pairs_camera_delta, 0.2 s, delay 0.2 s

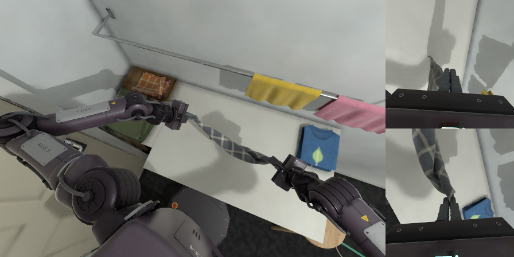R 331 140 680, 8 -9 99, 53 -84 -12, 3. L -11 -54 764, 55 0 83, 36 -90 -24, 2. Base. Camera 988, -9 -32 -94

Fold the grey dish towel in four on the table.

R: position x=+0 y=-1 z=-4 rotation rx=+0.1 ry=-0.1 rz=-0.2 grip=-2 | L: position x=-2 y=-1 z=+1 rotation rx=+0.1 ry=+0.0 rz=-0.1 grip=-2 | base forward=+0 left=+0 turn_left=+0.0
